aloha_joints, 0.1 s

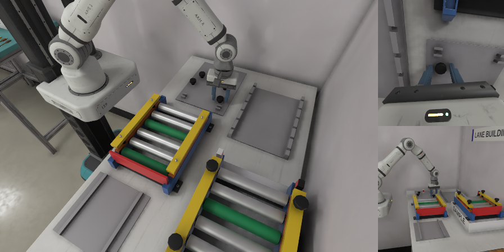R joints -24 40 100 0 40 -81, 565 223 890, 0 -1 -100, -97 -26 1, 41. Torso joints 522. Base. Camera 797 -386 1501, -34 53 -78, 86 51 -3
[-0.416, 0.701, 1.744, -0.005, 0.703, -1.409, 0.37, 0.522, 0.000, 0.000, 0.000]

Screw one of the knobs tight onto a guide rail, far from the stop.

[-0.416, 0.701, 1.744, -0.005, 0.703, -1.409, 0.01, 0.522, 0.000, 0.000, 0.000]
